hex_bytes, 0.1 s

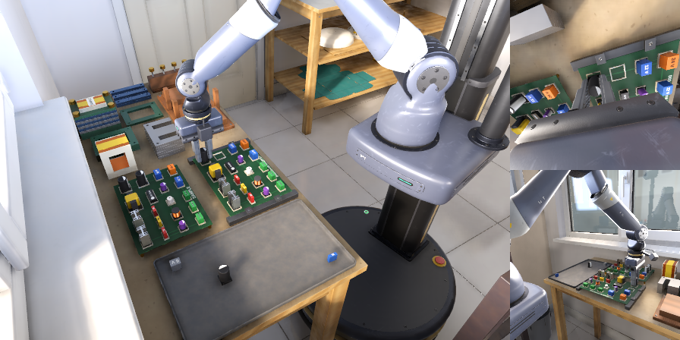R -149 615 763, 0 100 0, 87 0 49, 20. Base. Camera 655, -1 66 75, 100 2 0

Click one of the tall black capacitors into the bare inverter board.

7FE80E835800800800FFF800800800
